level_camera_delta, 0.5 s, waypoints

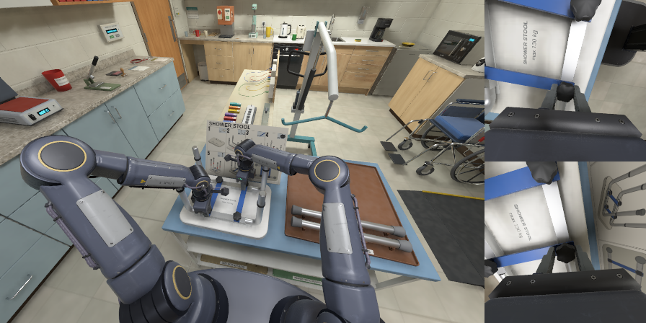R 14 655 489, 0 100 0, 34 0 94, 40. L -149 656 350, 0 100 1, -10 0 -100, 30. Base. Camera 728, 0 71 70, 100 0 0

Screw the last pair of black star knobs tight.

R501501500500371500500 L501499500499629499470 B500500500
